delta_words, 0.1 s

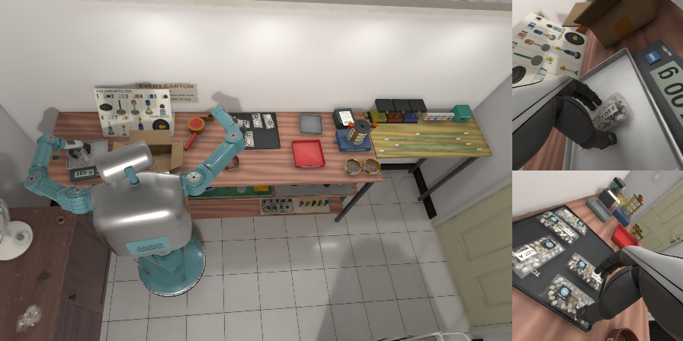R 34 1635 1189, 0 100 0, 100 0 5, 69, tips 15 5 125, 21 89 126, 4 89 125. L -851 1685 1001, 0 100 0, -83 0 -55, 56, tips 15 -11 124, 21 -83 125, 4 -83 125. Base. Camera 1734, 8 87 49, 100 -10 0

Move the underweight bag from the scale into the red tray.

R right 0 open 1t500500500i500500500m500500500 L right 0 open 3t500502500i500498500m500499500
